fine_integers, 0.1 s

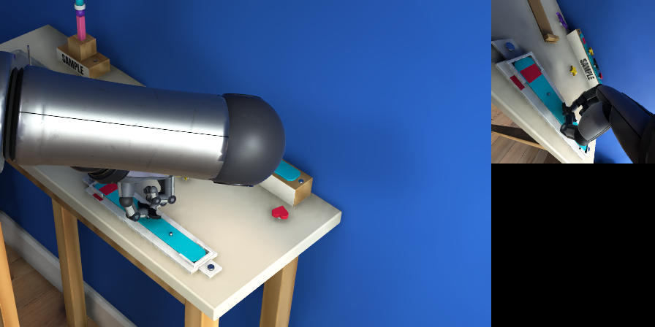R 378 -100 817, -1 -25 -97, 100 -7 1, 2, tips 14 26 90, 16 45 92, 5 37 56, -9 35 50. Base. Camera -167 -721 1612, 58 49 -65, 68 -73 6
37815,-9990,81672,21593,20158,-2673,196,1418,2621,9047,1568,4492,9171,538,3662,5598,-870,3494,4978,0,0,0

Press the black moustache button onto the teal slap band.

37793,-9996,81317,21591,20155,-2681,38,1457,2908,8938,1639,4246,8971,535,3663,5589,-868,3497,4970,8,-13,-2
